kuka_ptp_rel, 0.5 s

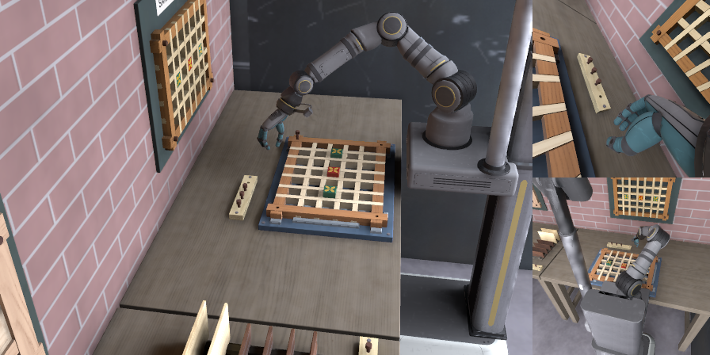R joints 34 52 48 90 -39 23 -5, 596 71 84, -2 0 -100, 87 49 -2, 21, tips 12 23 104, 18 56 105, 4 56 105. Torso joints 587. Base. Camera 281 1778 1072, 16 -83 -54, -98 -18 -2

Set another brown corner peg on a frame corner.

PTP_REL {A1 -35.67, A2 7.02, A3 -28.03, A4 -19.17, A5 -2.50, A6 3.85, A7 38.03}
GRIP(20.6)
